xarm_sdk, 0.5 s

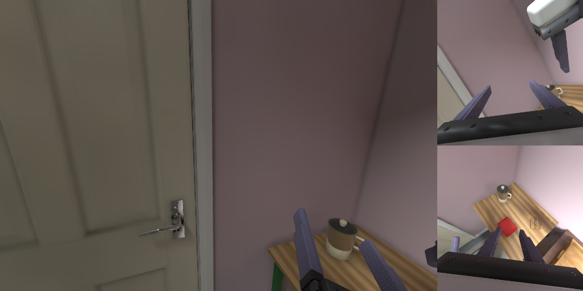R 543 -126 359, 57 7 -82, 12 -99 0, 51. L 468 43 386, 93 35 9, 36 -86 -37, 108. Base. Head 35 15. Camera 146 54 609, 79 56 -26, 58 -82 0
right.set_servo_cartesian([542.7, -125.8, 359.5, -179.7, -34.8, 6.7])
right.set_gripper_position(339)
left.set_servo_cartesian([468.4, 43.3, 386.1, -76.9, -67.5, -81.4])
left.set_gripper_position(717)
base.move(0.0, 0.0, 0.0)
head.move(35.3, 14.9)

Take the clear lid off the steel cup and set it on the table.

right.set_servo_cartesian([542.4, -126.6, 360.1, -179.6, -34.9, 6.7])
left.set_servo_cartesian([468.1, 41.9, 387.1, -76.9, -67.5, -81.3])
base.move(0.0, 0.0, 7.2)
